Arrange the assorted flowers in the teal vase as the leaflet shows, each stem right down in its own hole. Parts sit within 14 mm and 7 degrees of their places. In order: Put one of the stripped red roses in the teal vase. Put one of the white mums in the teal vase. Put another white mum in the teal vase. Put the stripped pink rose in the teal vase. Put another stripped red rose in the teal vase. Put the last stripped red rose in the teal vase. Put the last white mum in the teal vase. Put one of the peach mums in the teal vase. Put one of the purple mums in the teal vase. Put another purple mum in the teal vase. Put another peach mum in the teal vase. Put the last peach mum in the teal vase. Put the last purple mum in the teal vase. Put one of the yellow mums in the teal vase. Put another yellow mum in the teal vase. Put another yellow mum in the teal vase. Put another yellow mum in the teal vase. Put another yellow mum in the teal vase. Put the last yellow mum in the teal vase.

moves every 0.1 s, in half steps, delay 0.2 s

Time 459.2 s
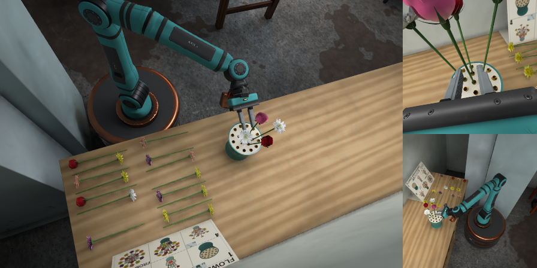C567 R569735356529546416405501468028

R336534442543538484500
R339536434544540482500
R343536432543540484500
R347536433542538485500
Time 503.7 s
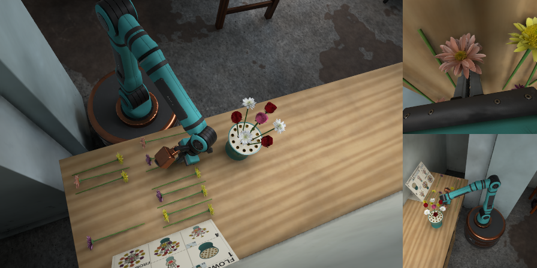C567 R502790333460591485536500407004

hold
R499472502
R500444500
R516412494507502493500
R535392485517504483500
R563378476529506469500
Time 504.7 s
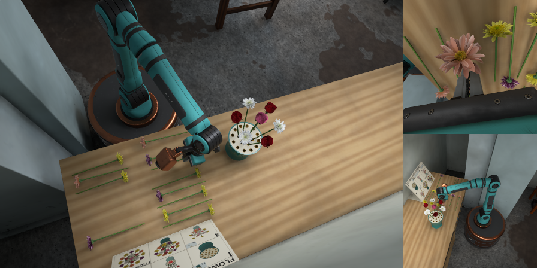C567 R509771331470595495534506406004

R626368451554510443500
R632370453555508441500
R641374459554508440500
R648382469554506440500
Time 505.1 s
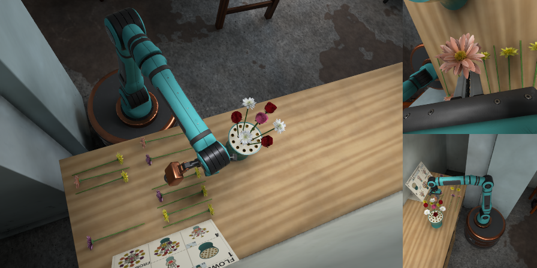C567 R530746322503596527533524409004

R659388481552506439500
R666398496550504438500
R670408508549504439500
R659430523547504443500
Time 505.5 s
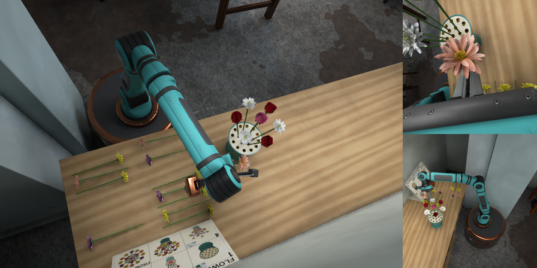C567 R554727316533579552540538417004

R641454532541504451500
R597486536531502463500
R555510533519502476500
R523518523
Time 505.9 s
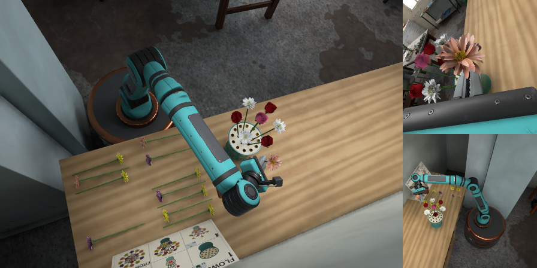C567 R580715319555549568552543426004

hold
hold
hold
hold
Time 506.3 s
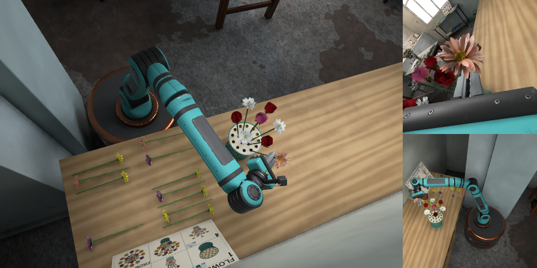C567 R587717323560538571556544430004

hold
R497502505
R496508509
R494518513
R492530519
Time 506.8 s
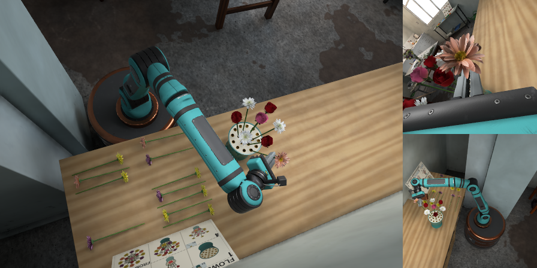C567 R587717323560538571556544430004

R488544524
R488554528
R487558530
R488556528
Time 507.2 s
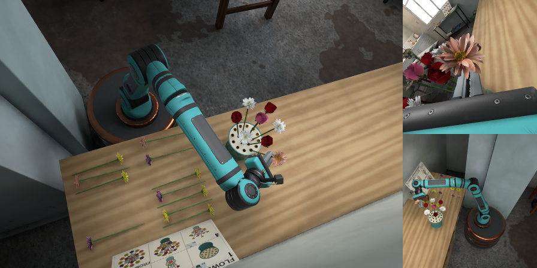C567 R586721325560537571556544430004

R490542525
R493528517
R495514511
hold
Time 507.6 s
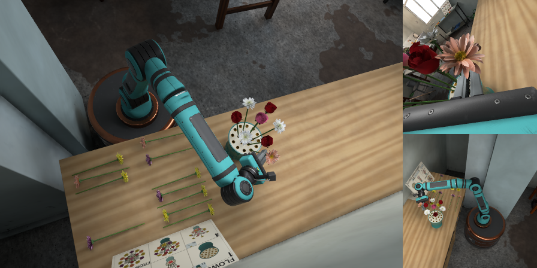C567 R584731330560537571556544430004

hold
hold
R499498502500500500524
hold
hold
